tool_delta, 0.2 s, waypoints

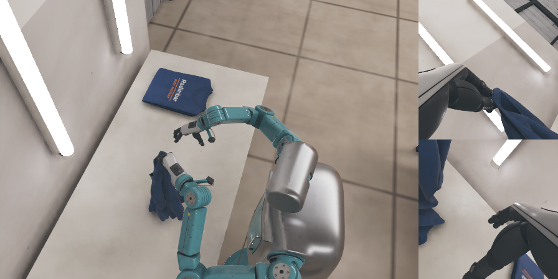R -29 1428 960, 0 100 0, -99 0 17, 96, tips 15 -12 123, 21 106 124, 4 106 125. L -115 1206 725, -46 71 54, 45 71 -54, 0, tips 15 -46 125, 22 -51 126, 5 -43 124. Base. Camera 1726, 3 83 56, 100 -4 0

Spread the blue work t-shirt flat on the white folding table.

R500500479500500500500 L500485485500500500500t506463479i495528485m501510494
